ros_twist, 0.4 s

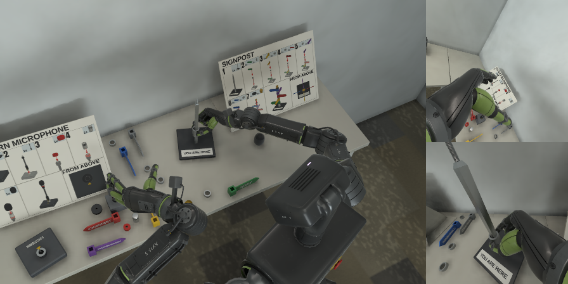R 620 -238 98, 28 71 -65, 93 -36 1, 11, tips 15 28 124, 15 63 125, 6 45 62, -10 43 56, -22 42 51. L 452 184 493, 80 -48 -35, -51 -86 1, 96, tips 15 12 123, 21 -106 124, 4 -106 125, -13 -107 122, -28 -104 102. Base. Camera -91 540 1590, 35 -43 -83, -73 -68 5

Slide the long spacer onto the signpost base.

right_twist: {linear: {x: 0.000, y: -0.002, z: -0.111}, angular: {x: 0.00, y: 0.00, z: 0.00}}
right_gripper: {position: 0.000}
right_thumb: {thumb_x: 0.000, thumb_y: 0.000, thumb_z: 0.000}
right_index: {index_x: 0.000, index_y: 0.000, index_z: 0.000}
right_middle: {middle_x: 0.000, middle_y: 0.000, middle_z: 0.000}
right_ring: {ring_x: 0.000, ring_y: 0.000, ring_z: 0.000}
right_little: {little_x: 0.000, little_y: 0.000, little_z: 0.000}
left_twist: {linear: {x: 0.000, y: 0.000, z: 0.000}, angular: {x: 0.00, y: 0.00, z: 0.00}}
left_gripper: {position: 0.096}
left_thumb: {thumb_x: 0.000, thumb_y: 0.000, thumb_z: 0.000}
left_index: {index_x: 0.000, index_y: 0.000, index_z: 0.000}
left_middle: {middle_x: 0.000, middle_y: 0.000, middle_z: 0.000}
left_ring: {ring_x: 0.000, ring_y: 0.000, ring_z: 0.000}
left_little: {little_x: 0.000, little_y: 0.000, little_z: 0.000}
cmd_vel: {linear: {x: 0.000, y: 0.000}, angular: {z: 0.000}}
